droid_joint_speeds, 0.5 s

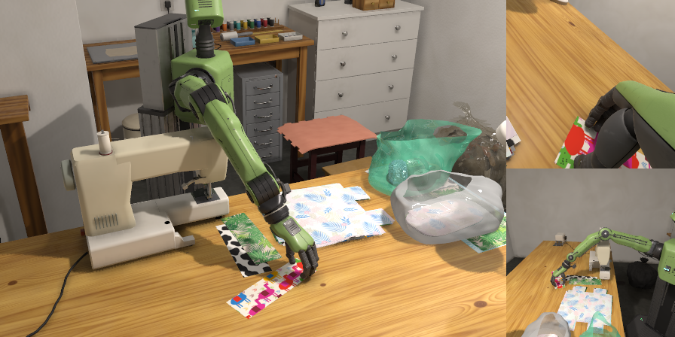R joints -62 132 62 15 153, 600 -547 796, 4 6 -100, 93 -37 1, 41, tips 15 18 125, 21 74 125, 4 76 125, -12 76 122. Torso joints 522. Camera 937 -1597 1649, -36 81 -46, 92 40 -1

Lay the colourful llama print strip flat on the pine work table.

[-0.01, 0.00, -0.01, 0.01, 0.01, 0.68, 0.000, -0.006, 0.000, 0.000, -0.017, 0.000, -0.002, -0.014, -0.001, 0.000, -0.017, 0.000, 0.000]
